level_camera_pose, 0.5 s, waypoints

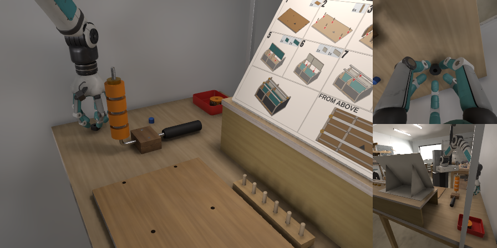R -279 421 856, 1 100 0, -62 0 78, 40, tips 0 -28 147, 27 -9 146, 16 22 147, -16 23 147, -27 -9 147. Base. Camera 455, 0 45 89, 100 0 0
R430605464501600500438500578040t500500500i500500500m500500500r500500500l500500500 B500500500

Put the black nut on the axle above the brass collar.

R430610464500600500438501579040l499500500
